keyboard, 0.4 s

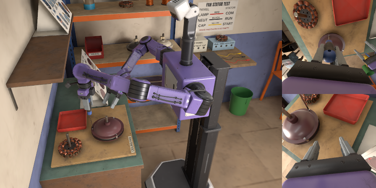R -219 900 1258, -47 71 -52, -75 0 67, 66. L -292 765 1058, 2 100 1, 21 -1 98, 33. Base. Camera 988, -1 55 84, 100 1 0

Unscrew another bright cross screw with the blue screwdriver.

L> e51 x33
